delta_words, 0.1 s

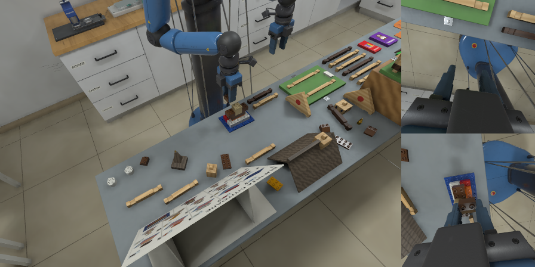R 49 610 630, 0 100 0, -48 0 88, 30. L 289 599 902, 0 100 0, -85 0 -52, 50. Base. Camera 750, -9 80 59, 99 11 0

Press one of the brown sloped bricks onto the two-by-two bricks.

R right 1 tipaway 0 close 30 L right 1 tipaway 0 B508517547
